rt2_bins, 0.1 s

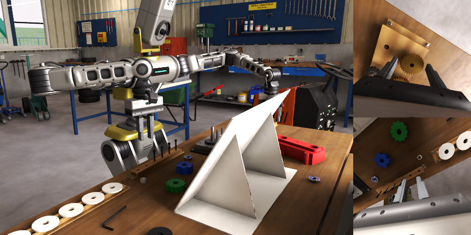R 329 -330 132, 1 0 -100, -25 -97 0, 24. L 456 394 49, 0 0 -100, 95 30 0, 74. Base. Camera 944 -956 412, -60 76 -25, 79 61 -2

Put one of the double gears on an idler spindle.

0 128 128 128 128 128 128 200 128 128 128 128 128 128 152 128 128 128
